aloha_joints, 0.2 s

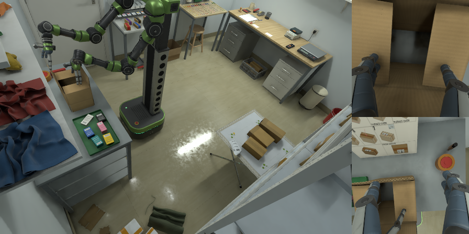R joints -4 44 75 39 -95 98, 759 -108 327, 33 0 -95, 1 -100 0, 126, tips 0 -76 146, 12 74 146, -12 74 147. L joints -17 24 92 33 -91 111, 621 7 223, 22 2 -98, 1 -100 -2, 126, tips 0 75 145, 12 -74 147, -12 -72 147. Torso joints 715. Base. Camera 809 1331 1333, -46 -43 -77, -81 57 16
[-0.295, 0.412, 1.610, 0.577, -1.585, 1.936, 1.00, 0.000, 0.075, 0.145, 0.012, -0.074, 0.147, -0.012, -0.072, 0.147, -0.069, 0.760, 1.305, 0.681, -1.662, 1.710, 1.00, 0.000, -0.076, 0.146, 0.012, 0.074, 0.146, -0.012, 0.074, 0.147, 0.715, 0.000, 0.000, 0.000]

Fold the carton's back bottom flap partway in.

[-0.295, 0.409, 1.607, 0.575, -1.583, 1.933, 1.00, 0.000, 0.075, 0.145, 0.012, -0.073, 0.147, -0.012, -0.071, 0.148, -0.091, 0.833, 1.064, 0.672, -1.528, 1.629, 1.00, 0.000, -0.076, 0.146, 0.012, 0.074, 0.146, -0.012, 0.074, 0.147, 0.715, 0.000, 0.000, 0.000]
